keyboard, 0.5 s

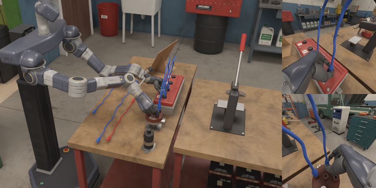R 97 1001 1388, 58 80 17, 30 -1 -95, 5, tips 15 32 125, 16 60 125, 7 45 63, -10 43 56, -22 42 51. L 152 1015 1599, 47 77 -43, -67 0 -74, 6, tips 16 -32 124, 16 -60 126, 7 -45 62, -10 -43 56, -22 -42 51. Base. Camera 1137, 0 54 84, 100 -1 0

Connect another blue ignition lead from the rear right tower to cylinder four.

R> a1 s1 z9 thumb 0 -9 -1 index 0 7 0 middle 0 -2 4 ring 0 -1 4 little 0 -1 2 L> a2 f1 z15 thumb 0 12 0 index 0 -13 0 middle 0 0 3 ring 0 2 4 little 0 1 3
